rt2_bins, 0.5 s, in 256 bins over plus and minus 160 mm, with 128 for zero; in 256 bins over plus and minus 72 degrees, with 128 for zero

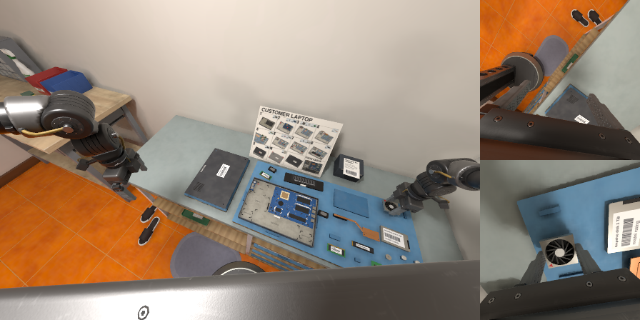R 383 -717 877, 0 0 -100, -90 43 0, 57. L 440 338 1091, 0 0 -100, 100 0 0, 110. Base. Camera 126 -16 1583, 62 -3 -78, -5 -100 -1

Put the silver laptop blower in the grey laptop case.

0 137 170 146 128 128 128 144 128 128 128 128 128 128 0 128 128 128
